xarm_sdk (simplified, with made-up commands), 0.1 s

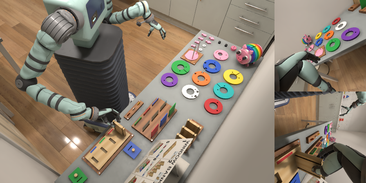R 282 -415 98, 68 -26 -68, 36 93 0, 20, tips 12 22 105, 18 55 105, 4 55 106. L 341 216 139, 0 0 -100, -100 0 0, 81, tips 13 10 103, 18 -89 104, 3 -90 105. Base. Camera 535 -814 1023, -18 54 -82, 96 28 -3
right.set_servo_cartesian([282.3, -415.0, 98.0, -179.7, 47.0, 159.4])
right.set_gripper_position(216)
right.move_thumb(12.4, 22.1, 104.6)
right.move_index(18.0, 55.0, 105.2)
right.move_middle(3.8, 55.2, 105.9)
left.set_servo_cartesian([340.8, 215.9, 139.3, 179.9, 0.0, -90.0])
left.set_gripper_position(850)
left.move_thumb(12.7, 10.3, 103.3)
left.move_index(17.8, -89.0, 104.3)
left.move_middle(3.4, -89.5, 105.2)
base.move(0.0, 0.0, 0.0)

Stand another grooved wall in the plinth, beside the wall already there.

right.set_servo_cartesian([282.3, -415.1, 97.9, -179.7, 47.0, 159.4])
right.set_gripper_position(266)
right.move_thumb(12.6, 20.7, 104.6)
right.move_index(18.0, 57.5, 105.0)
right.move_middle(3.8, 58.2, 104.9)
left.set_servo_cartesian([340.7, 215.7, 139.3, 179.9, 0.0, -90.0])
